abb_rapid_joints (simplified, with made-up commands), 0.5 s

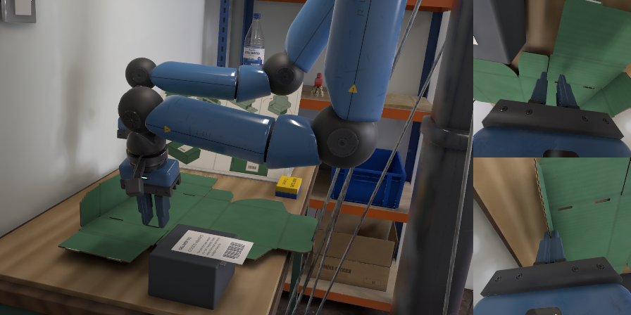R joints -15 21 72 3 -92 -74, 544 -74 78, -1 6 -100, -100 0 1, 3. L joints 0 -5 102 16 -97 -89, 403 153 71, 0 -28 -96, 100 -2 0, 22. Torso joints 785. Base. Camera 85 901 437, 21 -93 -28, -97 -24 7
T_ROB_R: MoveAbsJ [-15.5,20.8,71.7,3.3,-92.1,-74.5], v10, fine, tool0;
T_ROB_R: g_MoveTo 2.8;
T_ROB_L: MoveAbsJ [-0.1,-5.2,101.9,16.5,-96.7,-89.0], v10, fine, tool0;
T_ROB_L: g_MoveTo 21.8;
Set_torso [785.5];
Set_base [0.0,0.0,0.0];

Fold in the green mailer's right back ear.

T_ROB_R: MoveAbsJ [-15.5,20.7,71.9,3.7,-91.6,-74.7], v10, fine, tool0;
T_ROB_R: g_MoveTo 0.0;
T_ROB_L: MoveAbsJ [6.2,-10.4,100.8,12.1,-91.5,-95.7], v150, fine, tool0;
T_ROB_L: g_MoveTo 0.2;
Set_base [-0.2,-0.1,0.0];
